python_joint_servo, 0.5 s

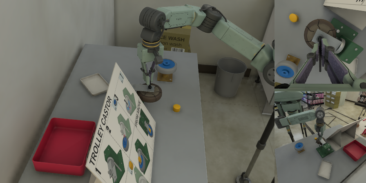R joints 31 108 -75 85 -73 105 -62, 741 133 958, 0 1 -100, 86 51 0, 5. Torso joints 563. Base. Camera 658 1069 1653, 10 -77 -63, -99 -16 3
arm.servo_j([0.541, 1.880, -1.316, 1.487, -1.266, 1.836, -1.078])
arm.gripper.move(0.005)
torso.move(0.563)
base.move(0.000, 0.000, 0.000)

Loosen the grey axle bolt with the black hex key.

arm.servo_j([0.493, 1.872, -1.321, 1.447, -1.287, 1.844, -2.211])
arm.gripper.move(0.000)
